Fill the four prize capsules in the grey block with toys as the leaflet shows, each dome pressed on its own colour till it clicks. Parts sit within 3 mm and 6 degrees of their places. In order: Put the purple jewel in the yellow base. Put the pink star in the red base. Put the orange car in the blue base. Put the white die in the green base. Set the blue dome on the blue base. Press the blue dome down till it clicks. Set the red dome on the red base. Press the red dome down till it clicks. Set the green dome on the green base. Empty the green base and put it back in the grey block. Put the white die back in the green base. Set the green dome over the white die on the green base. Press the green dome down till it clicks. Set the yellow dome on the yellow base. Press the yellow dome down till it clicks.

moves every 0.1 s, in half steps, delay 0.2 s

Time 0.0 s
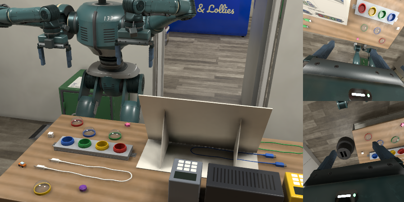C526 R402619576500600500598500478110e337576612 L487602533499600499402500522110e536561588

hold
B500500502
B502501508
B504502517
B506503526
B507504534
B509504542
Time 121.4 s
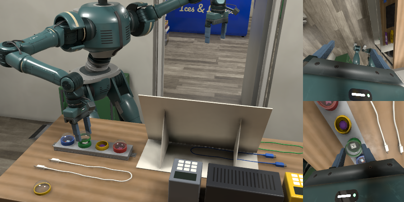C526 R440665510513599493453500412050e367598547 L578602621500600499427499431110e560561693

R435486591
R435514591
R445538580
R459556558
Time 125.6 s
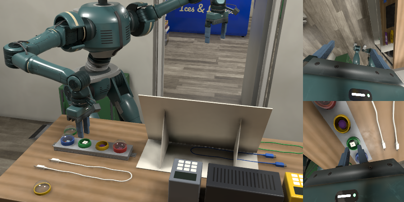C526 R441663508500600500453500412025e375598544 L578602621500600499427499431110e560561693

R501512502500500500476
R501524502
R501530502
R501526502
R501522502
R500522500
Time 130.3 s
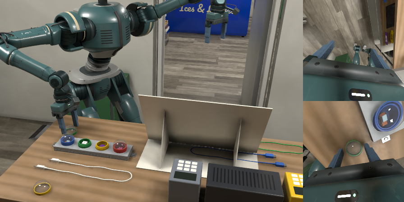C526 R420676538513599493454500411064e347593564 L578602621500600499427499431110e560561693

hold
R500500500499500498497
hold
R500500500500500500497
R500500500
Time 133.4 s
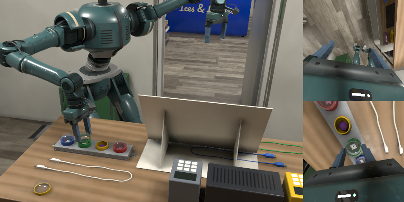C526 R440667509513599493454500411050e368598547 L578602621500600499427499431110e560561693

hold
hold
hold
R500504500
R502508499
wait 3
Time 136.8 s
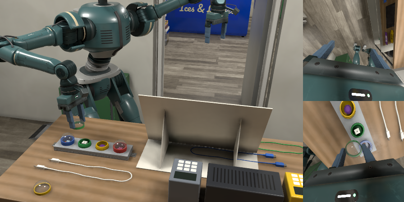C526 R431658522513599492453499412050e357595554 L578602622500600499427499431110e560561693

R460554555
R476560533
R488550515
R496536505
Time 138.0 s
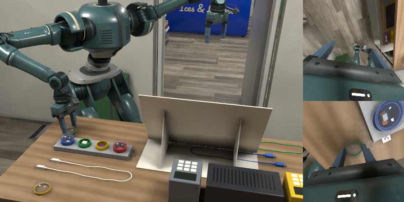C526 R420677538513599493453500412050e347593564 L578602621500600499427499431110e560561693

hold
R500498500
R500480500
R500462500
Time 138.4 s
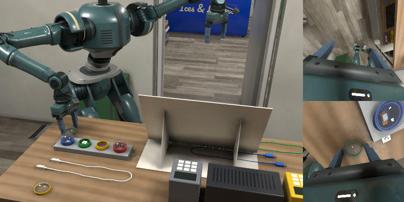C526 R420677538513599493453500412065e347593564 L578602621500600499427499431110e560561693

R500458500
R503464501
R502478499
hold
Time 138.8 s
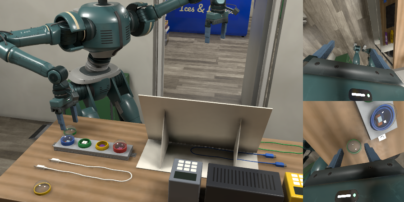C526 R420670538513599493453500412065e345592566 L578602622500600499427499431110e560561693

hold
hold
R500480500500500500460
R504460492501500502500
R527452461503500505500
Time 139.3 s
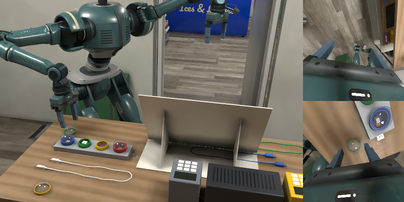C526 R420668538513599493453500412065e345592566 L578602621500600499427499431110e560561693

R551462428507500510500
R566480408507500514500
R570494403508500516500e608516414 Le500500500
R561508414506500513500
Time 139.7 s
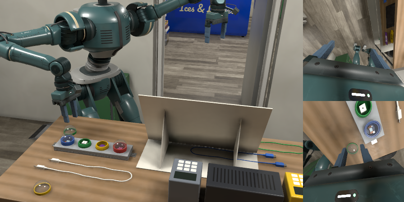C526 R425659530510599495453500412036e351594560 L578602622500600499427499431110e560561693

R549516429503500508500
R529526457501500504500
R515526476
R503518491
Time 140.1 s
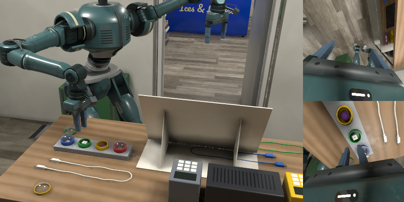C526 R438660512501600501453501412025e371597545 L578602621500600499427500431110e560561693

hold
hold
hold
hold
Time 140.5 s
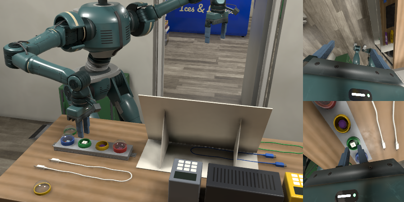C526 R441663509500600500453500412025e375598544 L578602621500600499427499431110e560561693

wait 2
R500512500500500500475
R499526503
R499530503
R501524502
R500522500
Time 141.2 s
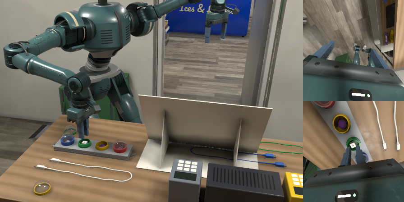C526 R440666509500600500453500412011e375599544 L578602622500600499427499431110e560561693

R500522500
R500514500
R500504500500498500500
R501500497500492500500
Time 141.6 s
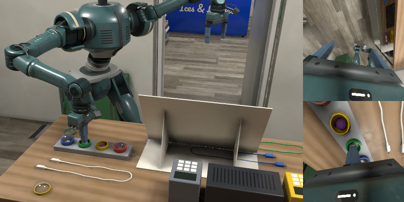C526 R440671509500600500453500412000e375600544 L578602621500600499427499431110e560561693

R499500496500488500500
R499500496500490500500
R499498498
R500480500
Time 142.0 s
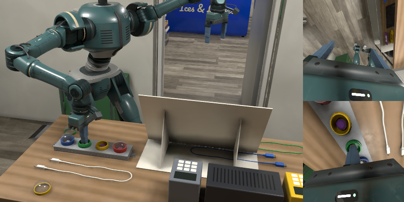C526 R441672509500600500458500409000e376600543 L578602621500600499427499431110e560561693

R500462500
R500456500
R500462500
R502476499
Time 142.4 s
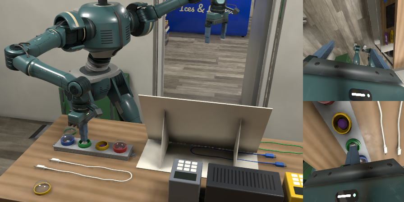C526 R440668508500600500460500409000e375599544 L578602621500600499427499431110e560561693

hold
hold
hold
hold
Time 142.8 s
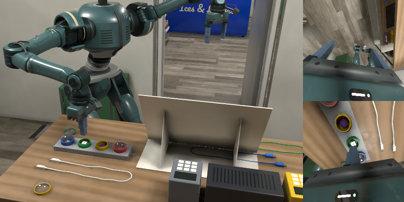C526 R440662508500600500460500409000e374598544 L578602621500600499427499431110e560561693

R492488513499500498540
R481478529498502497540
R460476555497504492540
R445484580495506489540
R435498594493508486540
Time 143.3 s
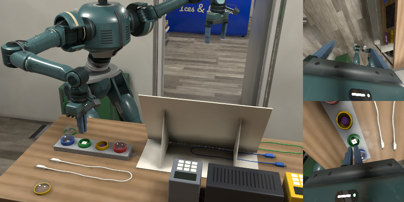C526 R439660511501600499459500409011e371597545 L578602621500600499427499431110e560561693

R433510595493506486535
R445524577495504489500
R461536557498502494500
R477538534501502497500
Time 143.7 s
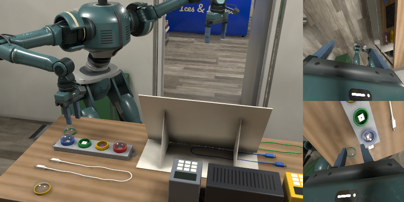C526 R426659529510599494455499411047e351594560 L578602622500600499427499431110e560561693

R491532516
R498518504
hold
hold
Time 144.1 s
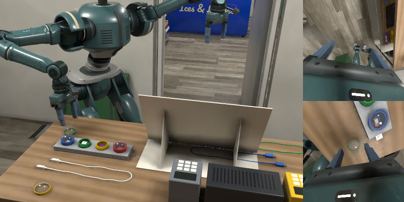C526 R420666538513599493453500411064e345592567 L578602622500600499427499431110e560561693

hold
hold
R497514499
R497530499
R498538501
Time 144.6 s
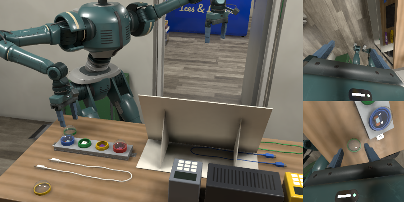C526 R420667538513599493453500411064e345592567 L578602621500600499427499431110e560561693

R498538501
R498530501
R500522500
R500510500
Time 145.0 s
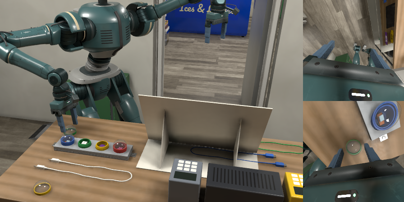C526 R420674538513599493453500412064e346592565 L578602621500600499427499431110e560561693

hold
hold
R500500500500500500497
hold
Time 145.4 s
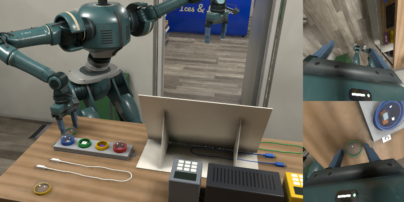C526 R420677538513599493453500411064e347593564 L578602621500600499427499431110e560561693

hold
R500500500500500500497
hold
R500500500500500500497
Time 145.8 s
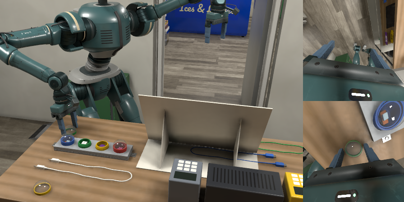C526 R420677538513599493454500411058e347593564 L578602621500600499427499431110e560561693

hold
R500500500500500500497
hold
R500500500500500500497
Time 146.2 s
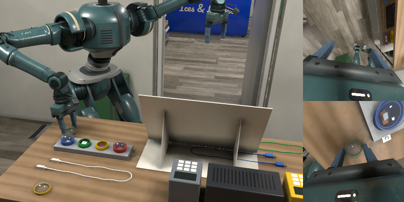C526 R420677538513599493454500411052e347593564 L578602621500600499427499431110e560561693

hold
R500500500500500500497
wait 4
R500482500
R502460496
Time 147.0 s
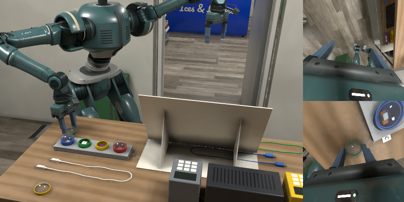C526 R420677538513599493454500411050e347593564 L578602621500600499427499431110e560561693

R511432483
R524418467
R542430441
R560454417
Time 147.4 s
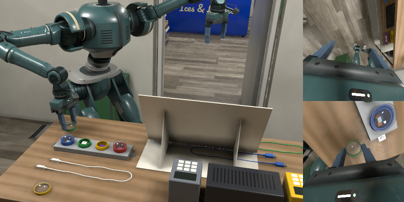C526 R421669536513599493454500411050e346592565 L578602622500600499427499431110e560561693

R568484407
R564506412e576514438
R552524430e563506451
R537536447e548506468
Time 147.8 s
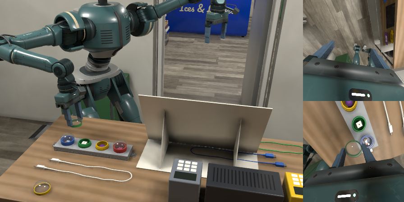C526 R432658521513599493454500411050e356595555 L578602621500600499427500431110e560561693

R519538468e531512482
R508530487
R502518496
hold
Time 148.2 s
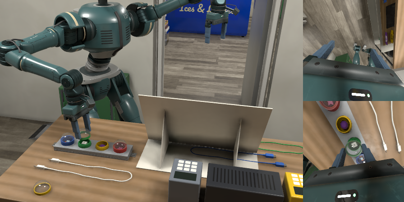C526 R440664509513599493454500411050e367597547 L578602621500600499427499431110e560561693

hold
hold
hold
hold
hold
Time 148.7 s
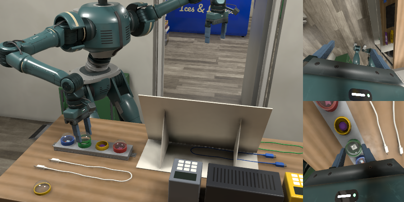C526 R441667509513599493454500411050e368598547 L578602621500600499427499431110e560561693

R498502501
R498506501
R498506501
hold
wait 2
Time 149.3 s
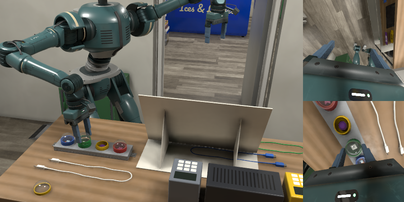C526 R440668509513599493454500411050e368598547 L578602621500600499427499431110e560561693

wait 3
R500504500
R500510500
R500512500
R500510500
hold
hold
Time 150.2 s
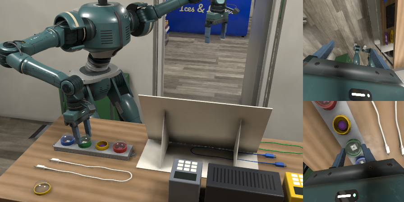C526 R440669509513599493454500411050e368598547 L578602621500600499427499431110e560561693

hold
hold
hold
R498482501
R496464508
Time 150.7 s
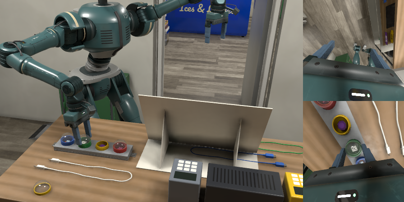C526 R440670509513599493454500411050e368598547 L578602621500600499427499431110e560561693

R481448529
R462446554
R445462577
R435486591
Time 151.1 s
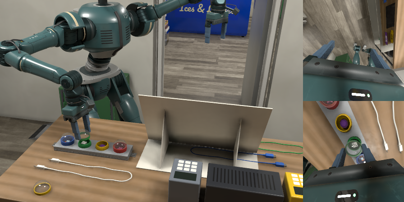C526 R439663512513599493454500411050e365597549 L578602621500600499427499431110e560561693

R437514590
R445538580
R461554557
R476560535
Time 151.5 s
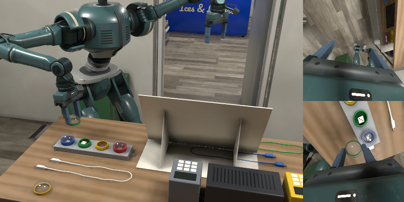C526 R426659529513599492454499411050e349594561 L578602622500600499427499431110e560561693

R488550515
R495536503
R500526500
R500520500
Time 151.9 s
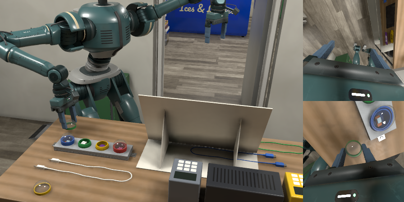C526 R420671538513599493454500411050e345592566 L578602621500600499427499431110e560561693

R500518500
R500516500
hold
R500502500500500500515
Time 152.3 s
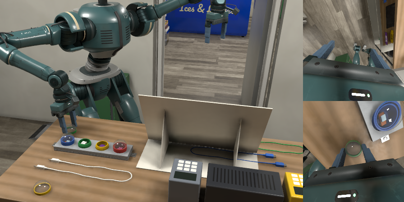C526 R420676538513599493454500411050e347593564 L578602621500600499427499431110e560561693

hold
hold
hold
R500496500
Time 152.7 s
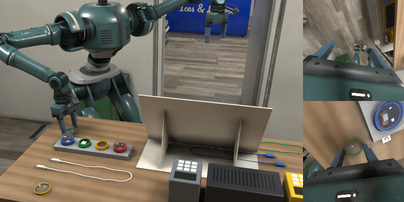C526 R420677538513599493454500411062e347593564 L578602622500600499427499431110e560561693

R500480500
R500462500
R500458500
R500464500
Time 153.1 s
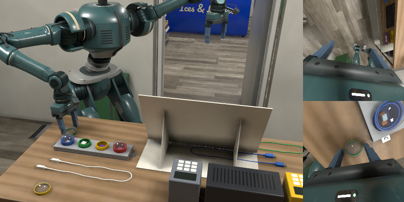C526 R420675538513599493454500411065e347593564 L578602621500600499427499431110e560561693

R500478500
hold
hold
hold
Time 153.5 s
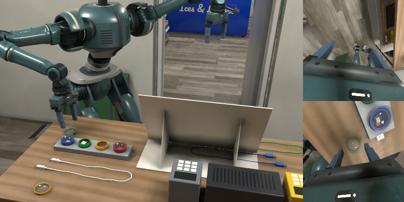C526 R420668538513599493454500411065e345592567 L578602622500600499427499431110e560561693

R502480499500500500460
R506460491501500502500
R527452461503500505500
R551460428507500510500
